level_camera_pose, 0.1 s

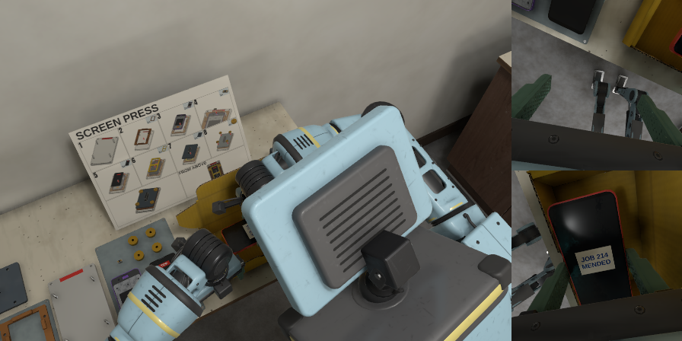R -24 1040 495, -5 100 -3, -45 1 89, 71. L -102 995 324, 0 100 0, 78 0 62, 110. Base. Camera 1148, -2 84 54, 100 2 0
R494760374495600497455501589071 L475749331500600500578500562110 B500500500

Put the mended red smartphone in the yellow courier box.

R490762373494600496455500589060
